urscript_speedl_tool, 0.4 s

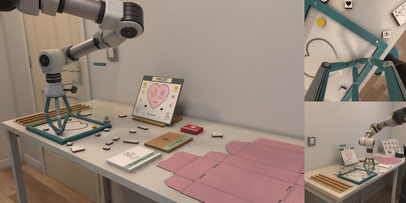R -394 367 1085, 1 100 0, -66 1 -75, 9, tips 0 -3 198, 14 8 199, -12 7 199. Base. Camera 394, -1 23 97, 100 4 0

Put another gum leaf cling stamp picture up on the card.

speedl(in_tool([0.000, 0.000, 0.003, 0.00, 0.00, 0.00]), a=5)
rq_move(255)
set_thumb([0.000, -0.002, 0.000])
set_index([0.003, 0.000, 0.002])
set_middle([0.000, 0.000, 0.000])
set_base([0.000, 0.000, 0.000])
